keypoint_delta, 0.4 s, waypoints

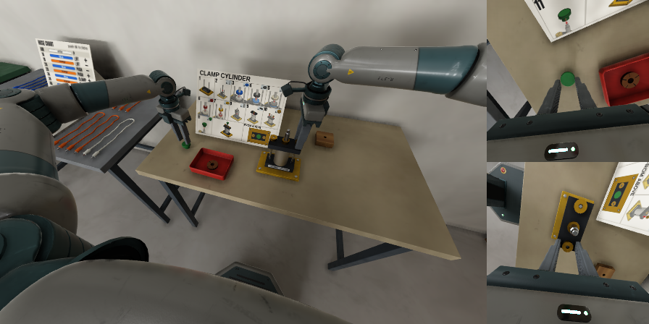R 201 424 434, 0 100 0, 14 0 99, 36. L -275 534 560, 0 100 -1, 87 -1 -48, 35. Base. Head 16 51. Camera 588, 0 78 62, 100 0 0

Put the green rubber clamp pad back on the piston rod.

R501500499520500502478500500 L500500500 B500500500 E500500
